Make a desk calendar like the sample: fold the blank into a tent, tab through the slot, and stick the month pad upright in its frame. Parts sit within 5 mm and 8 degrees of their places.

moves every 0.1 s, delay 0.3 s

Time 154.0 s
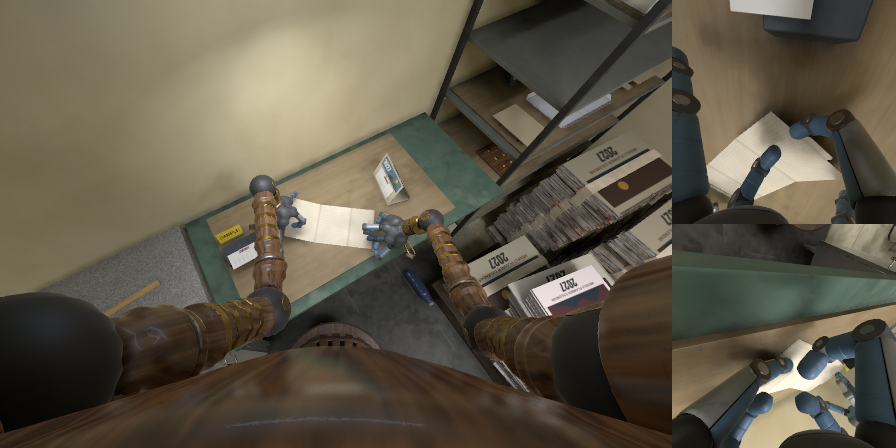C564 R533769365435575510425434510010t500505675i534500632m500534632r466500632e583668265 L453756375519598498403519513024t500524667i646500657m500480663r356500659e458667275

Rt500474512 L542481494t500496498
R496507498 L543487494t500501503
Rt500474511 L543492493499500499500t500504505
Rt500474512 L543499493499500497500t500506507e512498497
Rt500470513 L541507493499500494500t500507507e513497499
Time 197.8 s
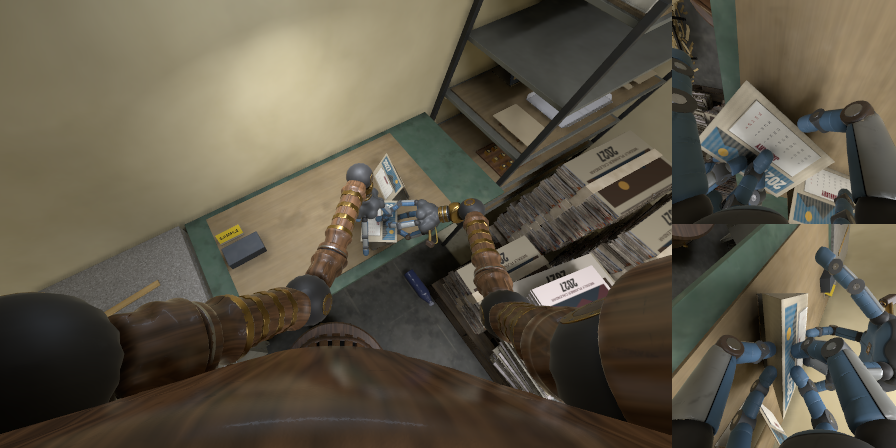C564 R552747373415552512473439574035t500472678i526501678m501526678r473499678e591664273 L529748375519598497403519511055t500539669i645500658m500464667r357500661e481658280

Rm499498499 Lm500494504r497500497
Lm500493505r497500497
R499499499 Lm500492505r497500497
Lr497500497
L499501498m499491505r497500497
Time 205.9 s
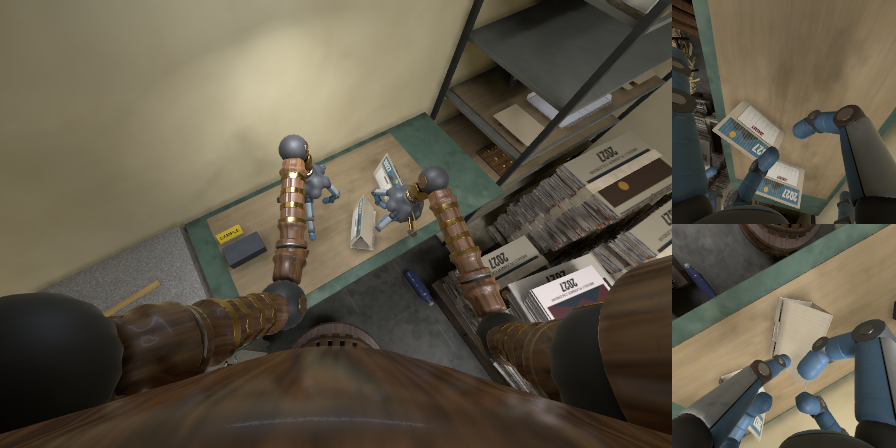C564 R544731368465593510428467562015t500500678i534500632m500535632r466500632e593666258 L485724381521598497403521511027t500528662i644500659m500482659r357500660e468663279

R501529487507488519500 L553503495500500494500i503500497e518493501
R497530490507490517500 L551504495500500494500e519492501
R493530493505492513500 L547507495500500494500e516493502
R489526496503496506500e486503515 L535513496i504500496e512494503
R487520498501499501500e485504510 L522516497
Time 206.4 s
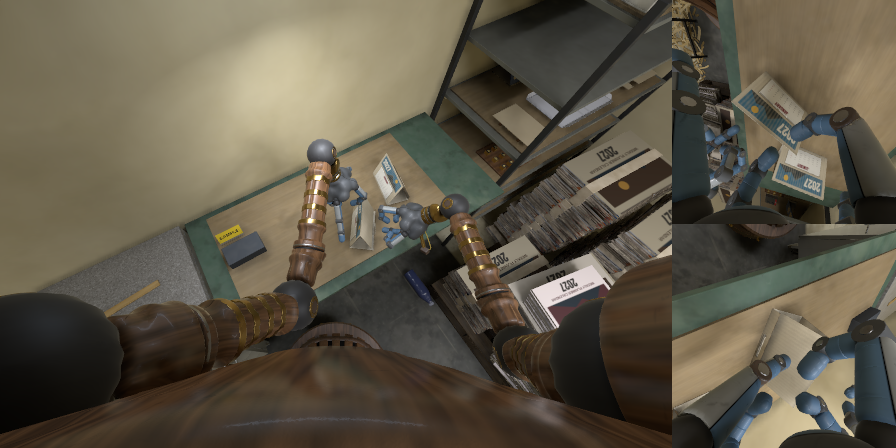C564 R544747362433574510434435539015t500500678i534500632m500535632r466500632e594666255 L513726379530595496405530511029t500525663i643500660m500476663r354500658e476661279

R488514498500500500500 L512514497501500499500
R493508499 L505512497
R496503499 L501510498i503500497
L499507499
L499504500i504500496
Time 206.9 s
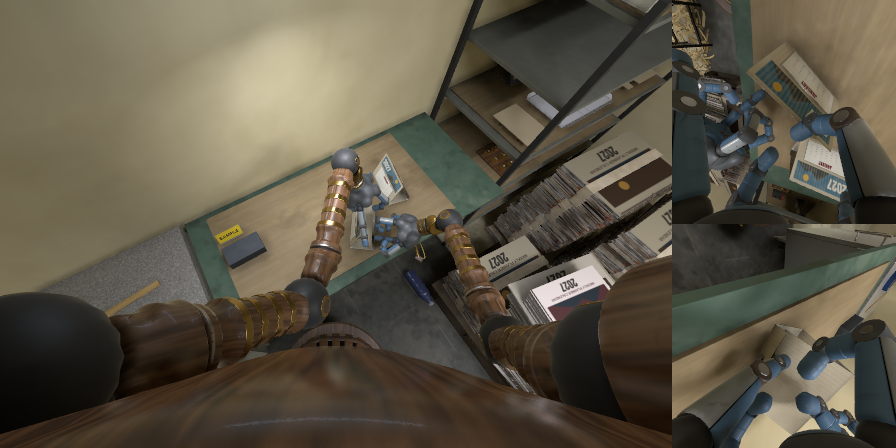C564 R538759360426566508439428533015t500500678i534500632m500535632r466500632e589667260 L529734377534594496406534511029t500525663i643500660m500476663r354500658e479659279

L500503499
L500502498
L500501498
Lt500502501
hold
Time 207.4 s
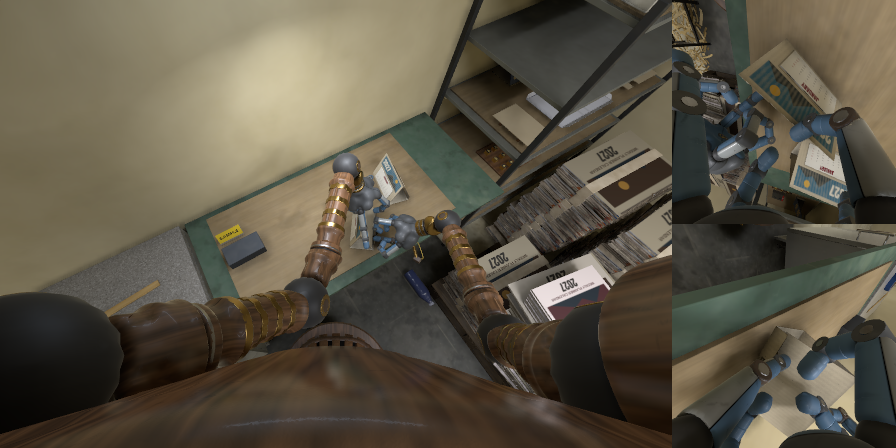C564 R538759360426567508439428533015t500500678i534500632m500535632r466500632e589667260 L529737378534594497407534511028t500524662i643500661m500476663r354500658e479659279

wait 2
Lt500503502
hold
R499498498
hold
Lt500503503
hold
R499499499 Lt500504503
R498502499 L498501499
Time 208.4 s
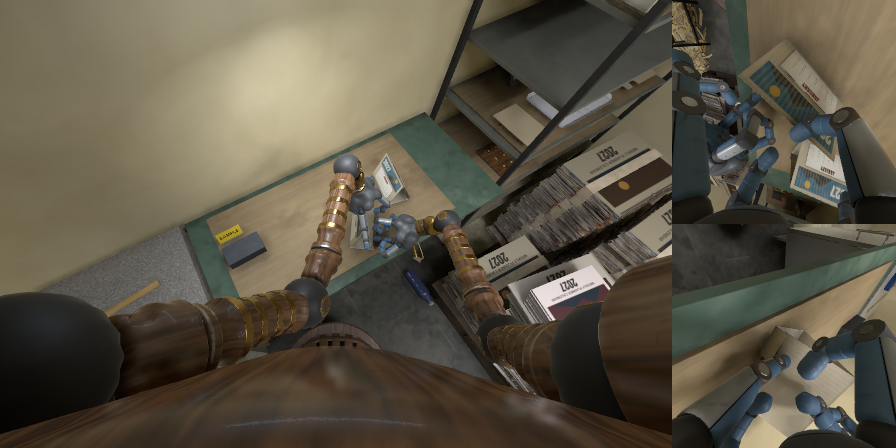C564 R538759360426567508439428533015t500500678i534500632m500535632r466500632e589667260 L530737378534594497406534511028t500524662i643500661m500476663r354500658e479659279

R497505498 L498502499
R498506498
R499505499 L499502499
R500504499 Lt500505504
R500503499
R502502499t500499501
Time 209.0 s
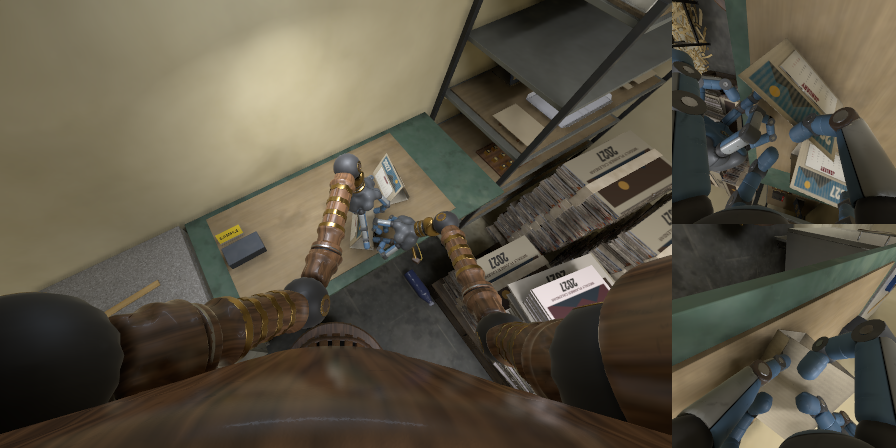C564 R537762360426567508439428533015t500500678i534500632m500535632r466500632e588667262 L530737378533594497406534511028t500523662i643500661m500476663r354500658e479659280

R502502498 Lt500506504
R502501498t500496502
R502501498t500495503 Lt500506505
Rt500494504
R500500499t500493504 Lt500507505
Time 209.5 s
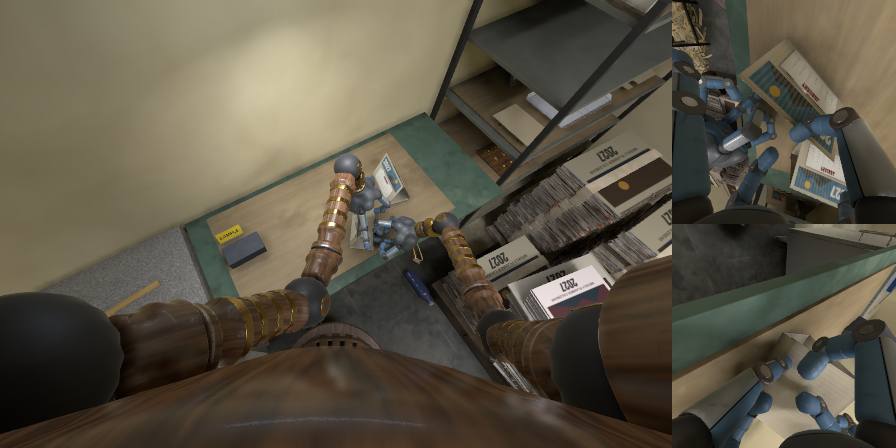C564 R539763360426567508439428533011t500504677i534500632m500535632r466500632e589667262 L530737378533594497406534511028t500524662i643500661m500476663r354500658e480659280

Rt500494503
hold
Rt500492504 L499499499500500500500t500507505
Rt500490505
Rt500494503
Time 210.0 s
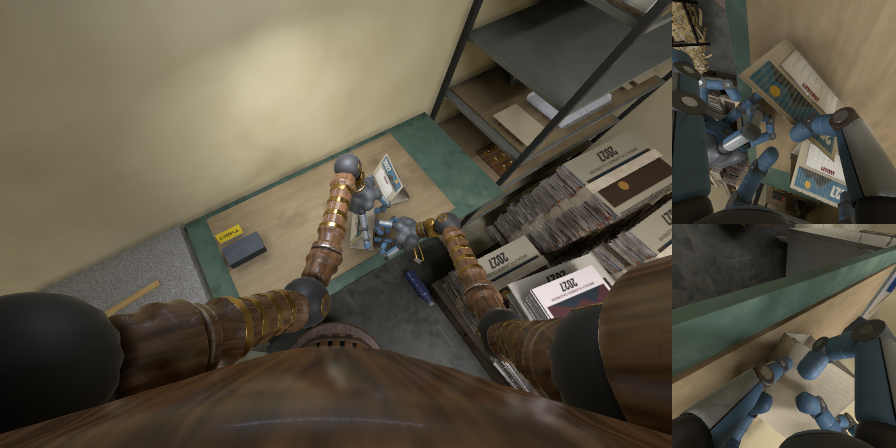C564 R539763361426567508439428533011t500504677i534500632m500535632r466500632e589667263 L530737378533594497406534511029t500524662i643500661m500476663r354500658e480659280

Rt500502499
Rt500504498
Rt500505498 L499499499
Rt500504498 Lt500504503
hold
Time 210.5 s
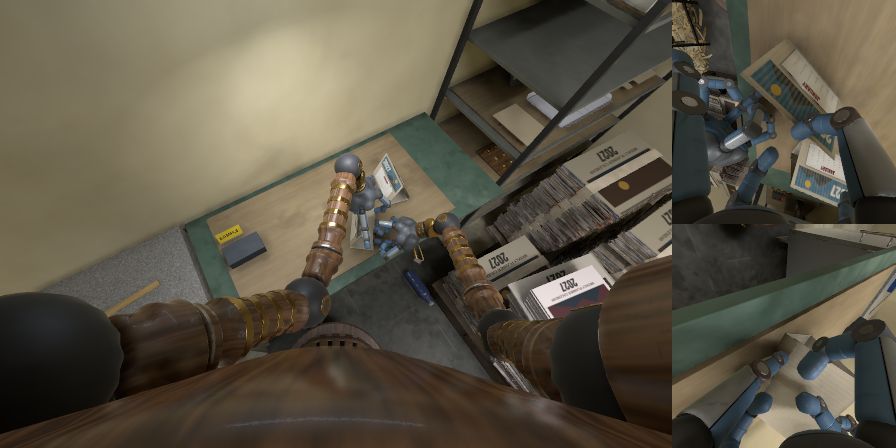C564 R539763360426567508439428533018t500497680i534500632m500535632r466500632e589667262 L530737378533594497406533511031t500526664i643500661m500476663r354500658e480659279

hold
L499499499t500502501
Lt500501501
hold
Rt500499500 Lt500499500
hold
R499497498 Lt500505499m500494500
R500495498 Lt500511500m500489502
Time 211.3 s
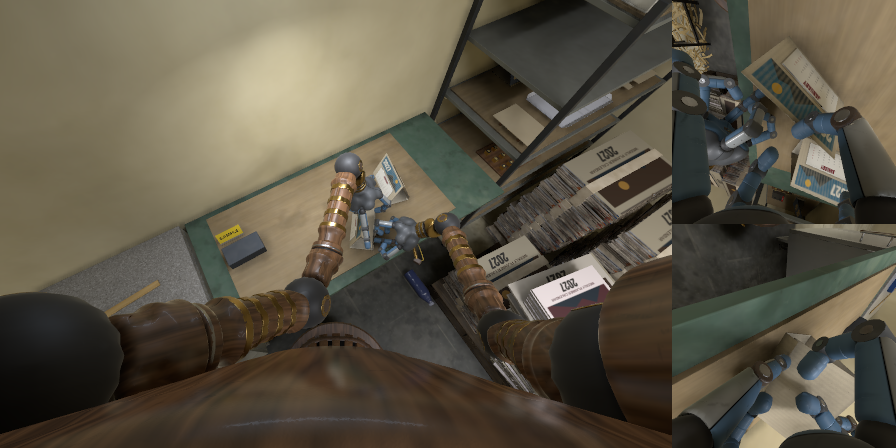C564 R539763360426567508439428533014t500501678i534500632m500535632r466500632e589667262 L530736377533594497406533511032t500527665i643500661m500476663r354500658e480659279

R503490498 L498499499t500518507m500484510
R508484498 L497499499t500521513m500485514
R515478497 L493493499500500499500t500516512
R524474496 L486481500t500503506
R529472495 L476473501t500495502
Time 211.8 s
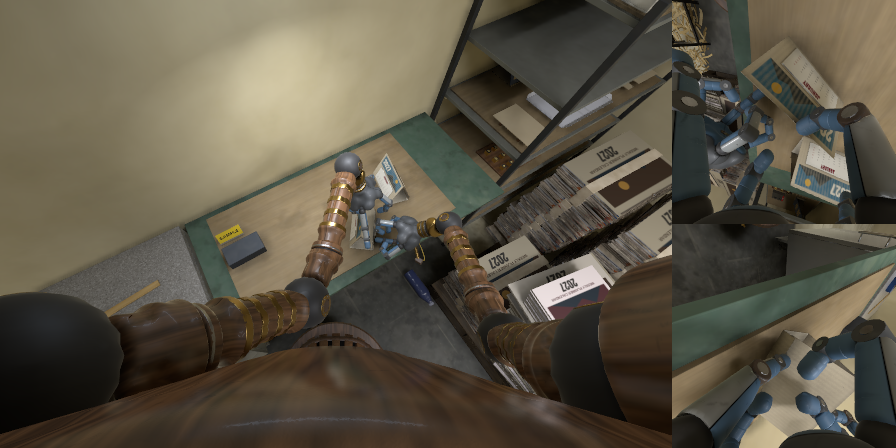C564 R541759360426567509439428533015t500500678i534500632m500535632r466500632e589667260 L530736378533594497406533511065t500544671i643500661m500460673r354500658e480659279

R531472494e520494493 L465473502
R528475495 L456478504
R522480496 L450485505e489502505
R513487498 L447489505e489501506
L447491505e488502508
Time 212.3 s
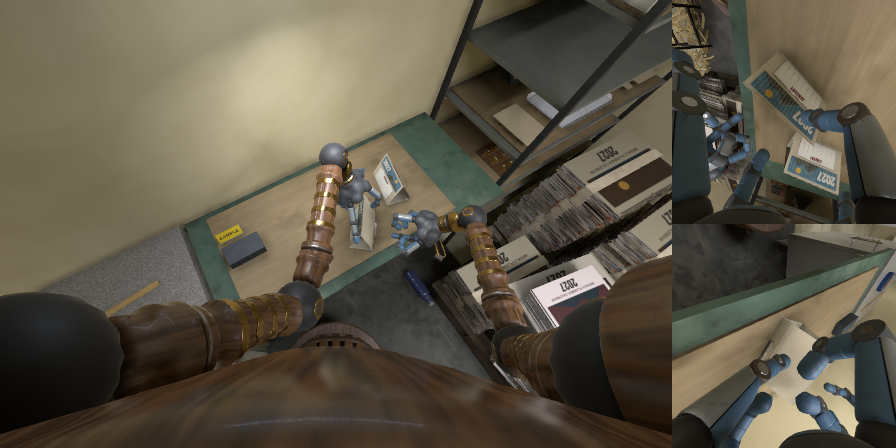C564 R557745358426567509439428533015t500500678i534500632m500535632r466500632e596665253 L515724379534594497407534511070t500545678i643500661m500455677r354500658e474662278

L453492504e490501508
L465493502
L479495501
L491498499
R500499498
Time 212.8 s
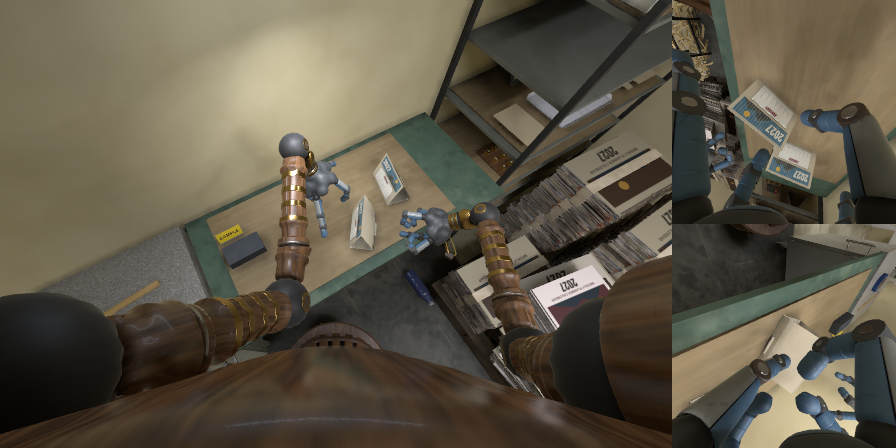C564 R560742358426567508439428533015t500500678i534500632m500535632r466500632e599664252 L490719382535594497407535511070t500545678i643500661m500455677r354500658e468663280

hold
hold
hold
hold
hold
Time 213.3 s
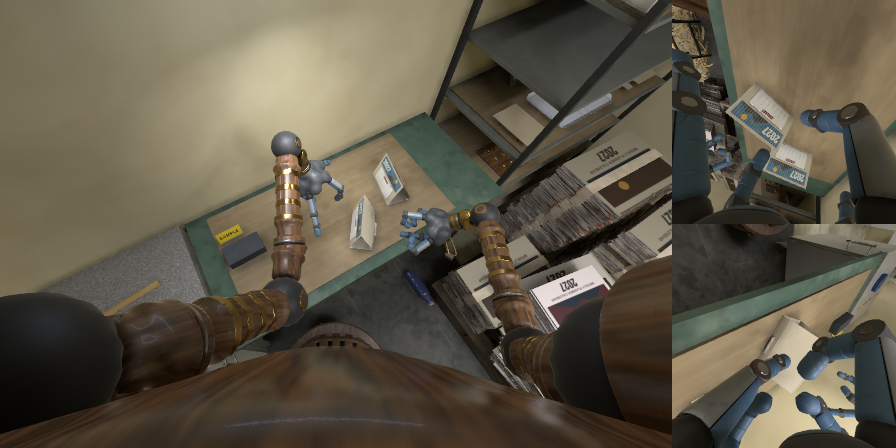C564 R560742358426567508439428533015t500500678i534500632m500535632r466500632e599664253 L488719382534594496407534511070t500545678i643500661m500455677r354500658e467663281

hold
hold
hold
hold
hold
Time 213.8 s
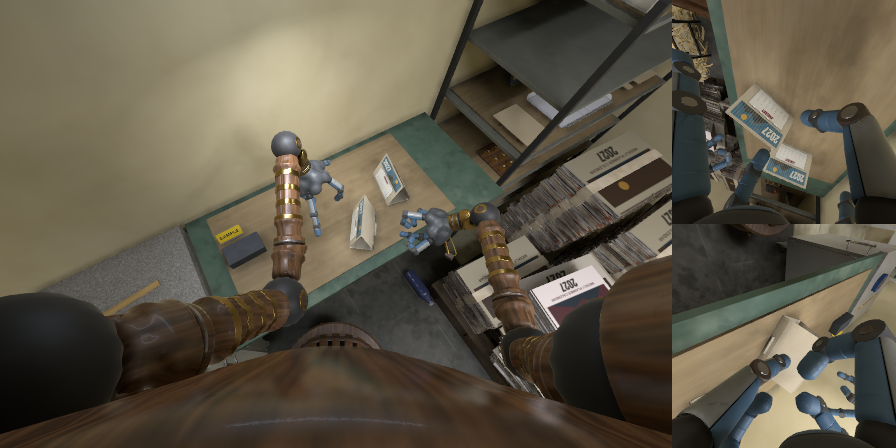C564 R560742358426567508439428533015t500500678i534500632m500535632r466500632e599664253 L488719382534594496407534511070t500545678i643500661m500455677r354500658e467663281

hold
hold
hold
hold
hold
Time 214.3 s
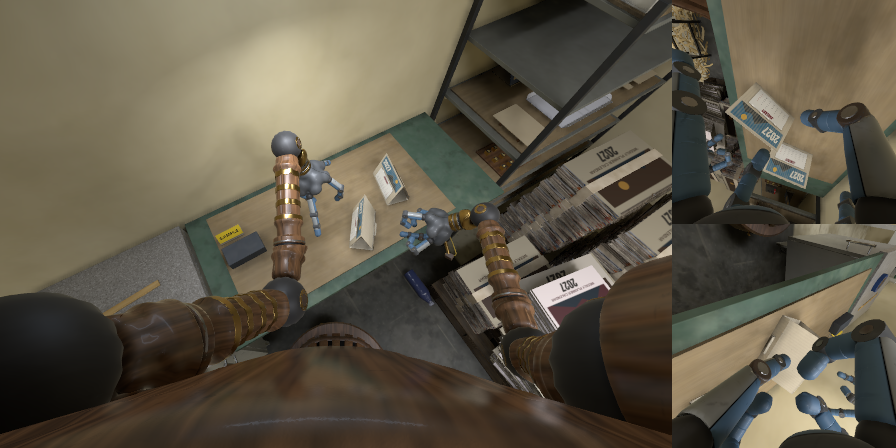C564 R560742358426567508439428533015t500500678i534500632m500535632r466500632e599664253 L488719382534594496407534511070t500545678i643500661m500455677r354500658e467663281

done
